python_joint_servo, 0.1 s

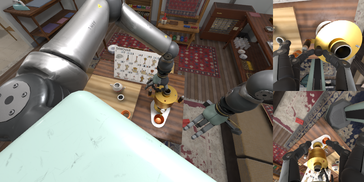R joints 106 32 -115 122 -69 3 18, 424 -140 341, -1 0 -100, -94 35 1, 40, tips 0 -30 145, 23 103 129, 0 28 147, -23 102 129. L joints 102 25 -127 100 -57 6 -96, 514 146 263, 0 0 -100, 20 -98 0, 19, tips 0 19 145, 23 -81 144, 0 -17 146, -23 -79 145. Torso joints 904. Base. Head 35 58. Camera 109 36 874, 43 31 -85, 57 -82 0
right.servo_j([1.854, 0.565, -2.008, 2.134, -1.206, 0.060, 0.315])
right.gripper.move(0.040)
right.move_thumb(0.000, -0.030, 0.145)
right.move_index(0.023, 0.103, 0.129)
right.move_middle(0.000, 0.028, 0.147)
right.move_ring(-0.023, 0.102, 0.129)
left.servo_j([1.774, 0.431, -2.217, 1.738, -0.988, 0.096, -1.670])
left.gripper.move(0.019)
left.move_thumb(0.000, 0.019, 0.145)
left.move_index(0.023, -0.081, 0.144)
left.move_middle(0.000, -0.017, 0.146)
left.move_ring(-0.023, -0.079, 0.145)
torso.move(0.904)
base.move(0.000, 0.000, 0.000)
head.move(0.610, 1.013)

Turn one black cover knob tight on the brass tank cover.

right.servo_j([1.856, 0.565, -2.007, 2.134, -1.207, 0.062, 0.315])
right.gripper.move(0.041)
right.move_index(0.023, 0.102, 0.129)
right.move_middle(0.000, 0.028, 0.146)
left.servo_j([1.788, 0.419, -2.238, 1.738, -0.971, 0.108, -2.097])
left.gripper.move(0.004)
left.move_thumb(0.000, 0.006, 0.140)
left.move_index(0.023, -0.079, 0.145)
left.move_middle(0.000, 0.001, 0.138)
left.move_ring(-0.023, -0.078, 0.145)
